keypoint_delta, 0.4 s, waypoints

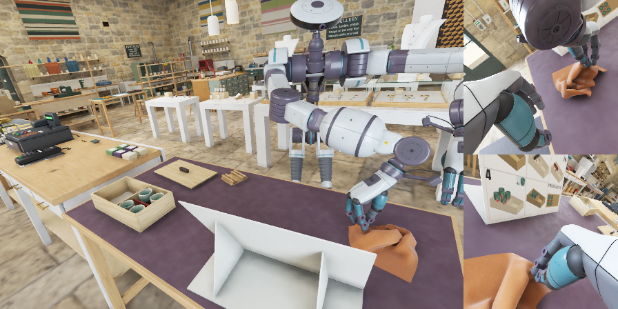R 356 523 590, -1 100 -1, -100 -1 3, 0, tips 20 53 153, 33 60 154, 6 61 155. L 599 447 596, 0 100 0, 56 0 83, 44, tips 21 -26 153, 30 -90 155, 6 -90 154. Base. Camera 1421, -4 39 92, 99 11 0

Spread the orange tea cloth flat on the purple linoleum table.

R501501499499500501499500501t505526489i495485493m501491495 L500501500504500503498500497t500500500i500501500m500500500 B500500500
